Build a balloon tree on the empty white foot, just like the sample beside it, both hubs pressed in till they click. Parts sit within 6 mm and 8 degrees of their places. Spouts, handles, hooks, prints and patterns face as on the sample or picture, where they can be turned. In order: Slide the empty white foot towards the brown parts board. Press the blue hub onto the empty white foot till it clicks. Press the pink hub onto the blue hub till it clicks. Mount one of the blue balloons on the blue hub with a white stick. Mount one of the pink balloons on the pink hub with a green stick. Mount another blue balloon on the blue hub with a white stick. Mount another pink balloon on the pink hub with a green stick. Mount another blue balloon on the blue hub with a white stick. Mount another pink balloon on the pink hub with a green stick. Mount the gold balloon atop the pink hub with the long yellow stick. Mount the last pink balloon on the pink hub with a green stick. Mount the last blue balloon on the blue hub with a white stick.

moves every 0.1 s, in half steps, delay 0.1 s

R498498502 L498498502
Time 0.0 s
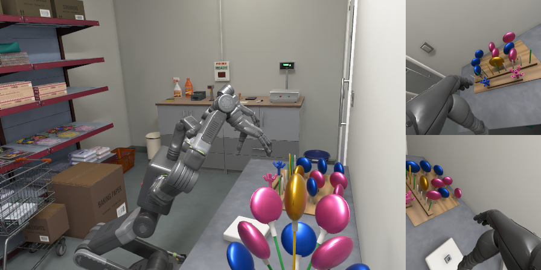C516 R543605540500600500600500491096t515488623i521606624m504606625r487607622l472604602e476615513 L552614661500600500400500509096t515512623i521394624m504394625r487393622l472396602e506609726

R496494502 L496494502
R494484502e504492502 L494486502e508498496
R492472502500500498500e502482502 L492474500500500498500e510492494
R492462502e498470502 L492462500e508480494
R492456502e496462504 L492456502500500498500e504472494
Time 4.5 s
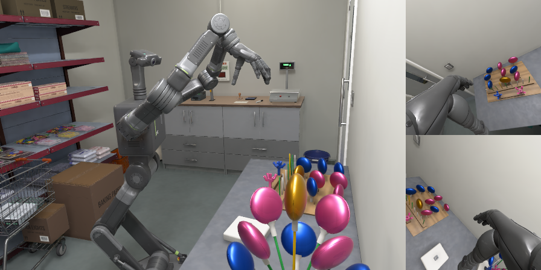C516 R539536535500600500599500486096t515488623i521606624m504606625r487607622l472604602e463543521 L554545656500600500401500514096t515512623i521394624m504394625r487393622l472396602e506551710

R498498502500500502500 B506505453
B507506444
L496498502 B508507436
B509507430
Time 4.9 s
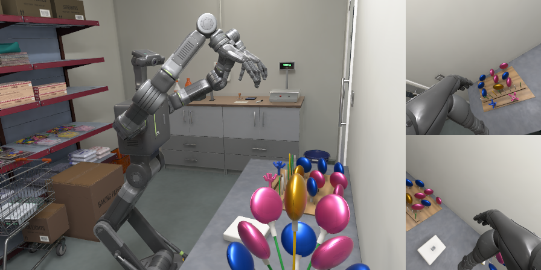C516 R526537520500600501596501471096t515488623i521606624m504606625r487607622l472604602e448543519 L559545637500600500404500529096t515512623i521394624m504394625r487393622l472396602e520551698

B510507425
B511508420
B511508417
B511508416
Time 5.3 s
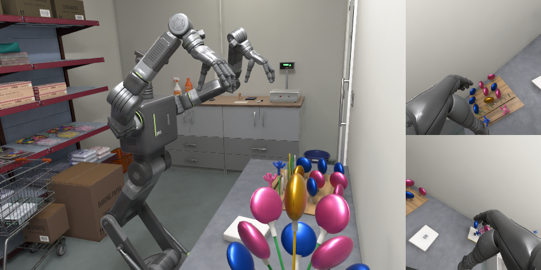C516 R503537502500600501587501450096t515488623i521606624m504606625r487607622l472604602e426543518 L562545608500600500413500550096t515512623i521394624m504394625r487393622l472396602e537552677

B511508416
B511509417
B510508419
B510508422
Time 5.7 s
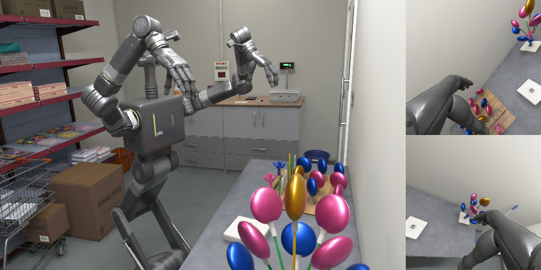C516 R474537489500600501572501431096t515488623i521606624m504606625r487607622l472604602e403543523 L556545578500600500428500569096t515512623i521394624m504394625r487393622l472396602e549551650

B510507427
B509507434
B507506442
B506505449
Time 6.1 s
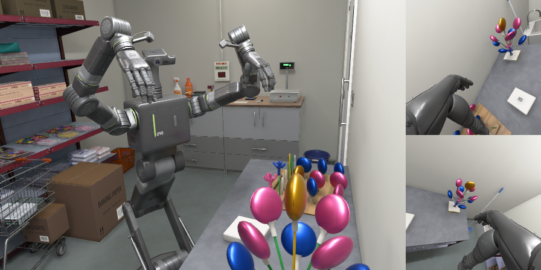C516 R449537484500600501557501418096t515488623i521606624m504606625r487607622l472604602e387543531 L547545555500600500443500582096t515512623i521394624m504394625r487393622l472396602e554551628

B506504457
B504504467
B503503477
B501501488
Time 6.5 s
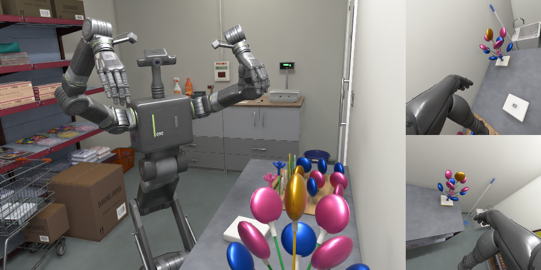C516 R435537483500600501548501412096t515488623i521606624m504606625r487607622l472604602e378543536 L540545544500600500452500587096t515512623i521394624m504394625r487393622l472396602e555551615

hold
hold
hold
hold
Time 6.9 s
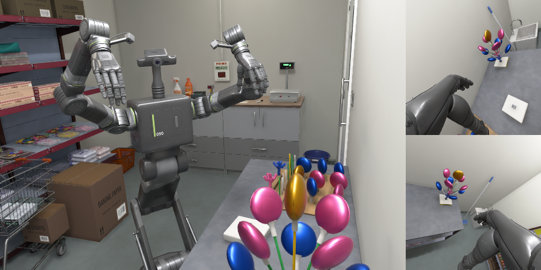C516 R434537484500600501548500412096t515488623i521606624m504606625r487607622l472604602e378543537 L540545544500600500452500588096t515512623i521394624m504394625r487393622l472396602e555551615

hold
hold
Li499500500m500507500r500502500
Li497500500m500533494r500520501l501508504
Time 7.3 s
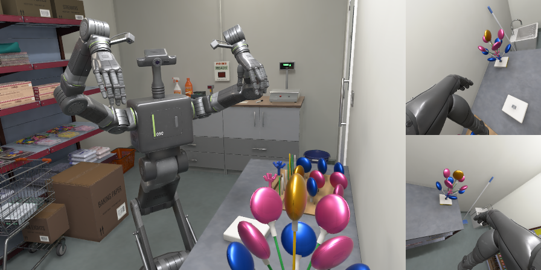C516 R435537483500600501548501412096t515488623i521606624m504606625r487607622l472604602e378543537 L540545543500600500452500588096t515512623i521394624m504396625r487394622l472396602e555552615

Li495500500m501555473r501551487l503537506
Lm502549457r502561457l507561486
Li497500500m502525462r502540448l506551460
Lm501507480r502513465l504524457
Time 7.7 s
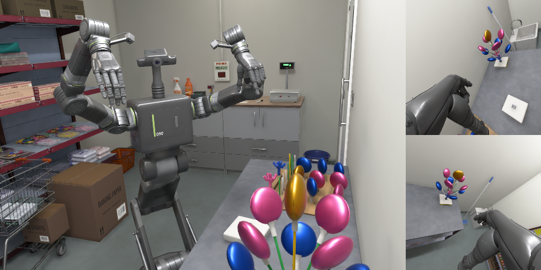C516 R435537484500600501548501412096t515488623i521606624m504606625r487607622l472604602e378543537 L540545544500600500452500588072t515512623i516396624m506455584r489459582l478458588e555552615

Lm500502493r501501488l500503472
Lm500501495l500500492
L500500504t500498501i500507502r500499496l500500496
L498512502500504498500t500492501i500512501e506502508
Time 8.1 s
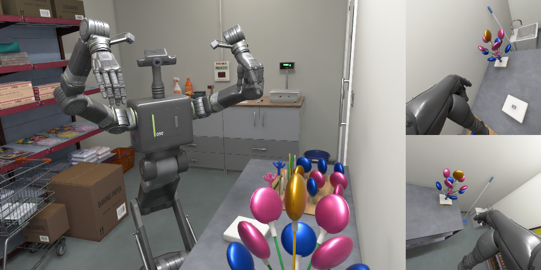C516 R435537483500600501548501412096t515488623i521606624m504606625r487607622l472604602e378543537 L540545543500600500452500588070t515512623i515397624m506457575r490460569l479462562e555552615

L498530498502510496500t500488501i500515501e515506517
L496554494502520494500t500487501i500511500e525514527
L494576492504528494500i500511500e531532527
L492598490504532492500i500510500e533554518
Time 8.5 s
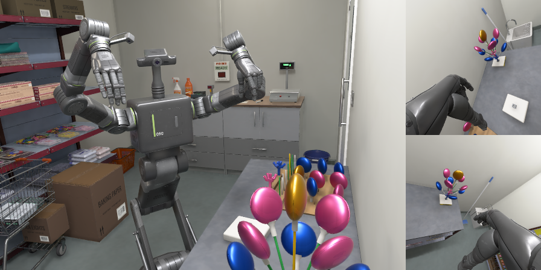C516 R434536484500600501548500412096t515488623i521606624m504606625r487607622l472604602e378543537 L539555542504600501463500593046t515497626i515414626m506457575r490460566l479461560e559554619

L489610488502532492500t500497498i500504500e531566513
L489616488502530490500t500492499i500503500
L490616490502526492500t500494500i500501500
L488616491502524492500t500485500i501518498m500500498r500500499l500499499
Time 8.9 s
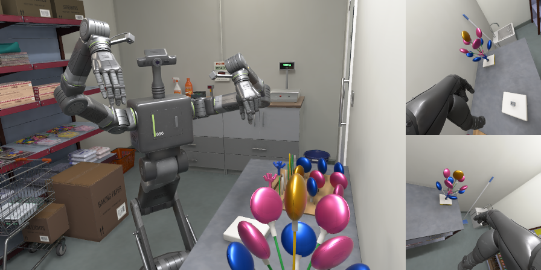C516 R435537483500600501548501412096t515488623i521606624m504606625r487607622l472604602e378543537 L537577539511599502482500598037t515490624i515420626m506457575r490460566l479461560e565567621

L488614491500524492500t500499500i500501500m500500499r500501500
L488616491500524492500t500494499i500503499
L490616490500524492500t500502500i500491501m500500501l501500500
L490616490500522492500i500495500
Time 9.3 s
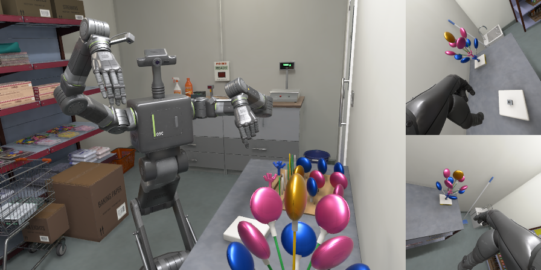C516 R435536484500600501548501412096t515488623i521606624m504606625r487607622l472604602e378543537 L535600537516599500498500600028t515484624i515425625m506457574r490460566l479460559e567580623

L490616490498522492500r500499500
L492618490498522492500
L492616490498522492500
L492616490500524492500
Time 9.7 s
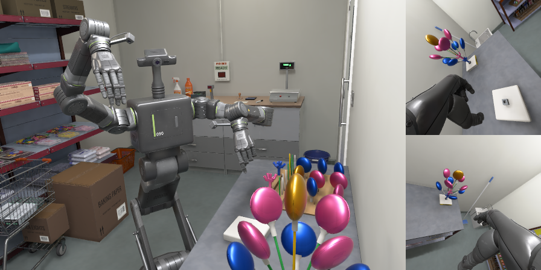C516 R435537484500600501548501412096t515488623i521606624m504606625r487607622l472604602e378543537 L534623534521598496513501599032t515486625i515421625m506457574r490460566l479461559e568592626

L490618490498524492500
L492616490498524490500
L492616490495526488500e490548506
L494614490495528488500e490542506
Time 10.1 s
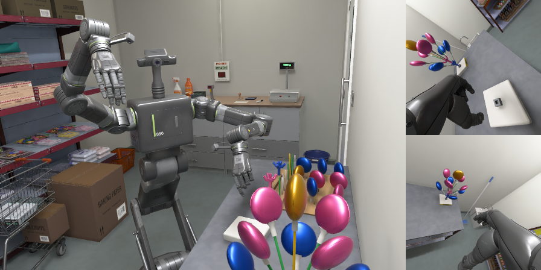C516 R435537484500600501548501412096t515488623i521606624m504606625r487607622l472604602e378543537 L532646532527596492529500596032t515486625i515421625m506457574r490460566l479461559e566603627

L498608490495530488500
L500594492495528488500
L502574494495524488500
L504552496496516494500
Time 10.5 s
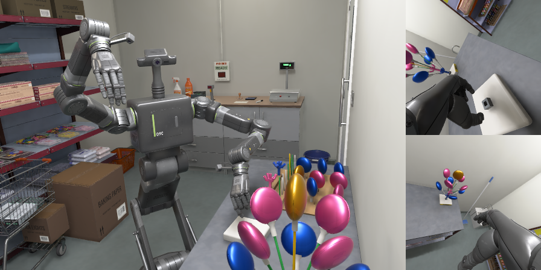C516 R435537483500600501548501412096t515488623i521606624m504606625r487607622l472604602e378543537 L532665529532593484546500589032t515486625i515421625m506457574r490460566l479461559e564610628

L508534498
L506516500
hold
L500498502
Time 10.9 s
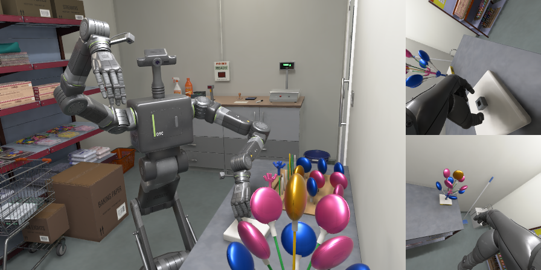C516 R435537483500600501548501412096t515488623i521606624m504606625r487607622l472604602e378543537 L533670529532593482549500587032t515486625i515421625m506457574r490460566l479461559e563612628

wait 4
L502496502
hold
L500496502
hold
hold
L502506500t500494500i500505500
L504516500
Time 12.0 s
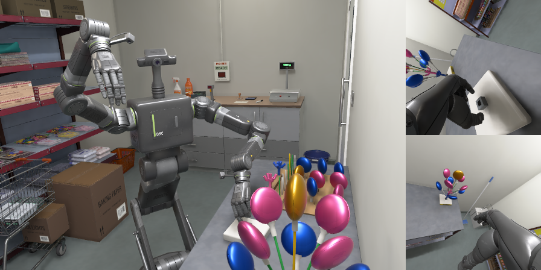C516 R435537484500600501548501412096t515488623i521606624m504606625r487607622l472604602e378543537 L533670529532593482549500587032t515486625i515421625m506457574r490460566l479461559e563612628

L508522498t500494500i500505500
L508522498t500495500i500504500
L506518498500500498500i500504500
L502512500t500496500i500504500
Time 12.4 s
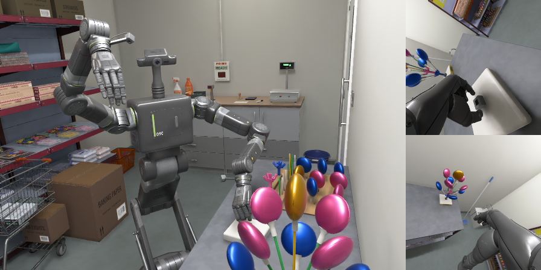C516 R435537483500600501548501412096t515488623i521606624m504606625r487607622l472604602e378543537 L535674528532593482549500587021t515478625i516427625m506457574r490460566l479461559e562614627

Lt499495500i499504500
Li499504500
Lt500495500i500504500
Lt500495500i500505500
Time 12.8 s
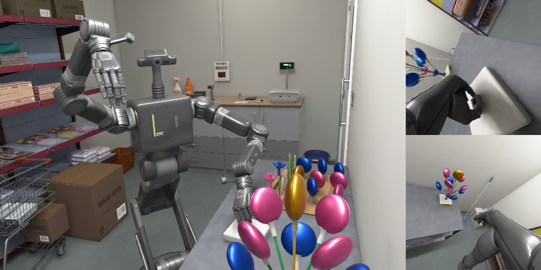C516 R435537484500600501548501412096t515488623i521606624m504606625r487607622l472604602e378543537 L535675528533593482549500587014t515473625i515432625m506457574r490460566l479461559e562614627

Lt500499500i500505500
Lt501494498i501505499
Lt502481494i503518494m500500498r500500497l500500498
Lt504469487i505529487m500500497
Lt504465485i506532485m500500497r500500497l500500497
